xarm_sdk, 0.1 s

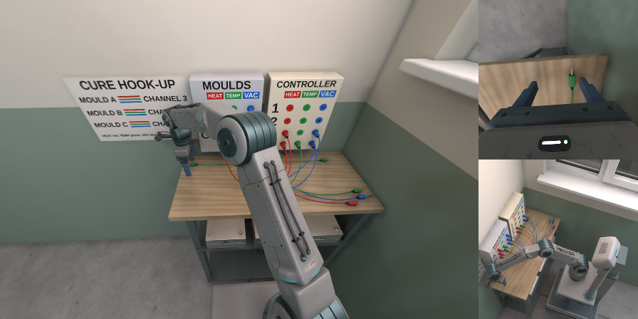R 567 321 31, -1 -4 -100, 100 0 -1, 85. Base. Camera 8 146 539, 76 -4 -65, -6 -100 0
arm.set_servo_cartesian([567.4, 321.4, 30.7, -179.6, 2.2, 90.1])
arm.set_gripper_position(654)
base.move(0.0, 0.0, 0.0)

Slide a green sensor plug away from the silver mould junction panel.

arm.set_servo_cartesian([567.3, 318.6, 17.5, -179.6, 2.2, 90.1])
base.move(0.2, 0.0, 0.0)
